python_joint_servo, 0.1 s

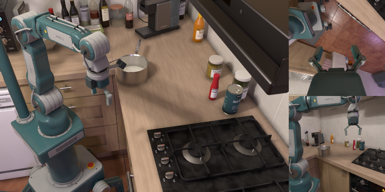R joints 84 -1 89 0 92 -84, 60 -385 1222, -1 0 -100, 0 -100 0, 70. Camera -328 -980 1823, 54 54 -65, 71 -70 0
arm.servo_j([1.465, -0.025, 1.562, -0.006, 1.602, -1.470])
arm.gripper.move(0.070)

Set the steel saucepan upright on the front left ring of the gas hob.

arm.servo_j([1.336, -0.095, 1.670, -0.025, 1.564, -1.367])
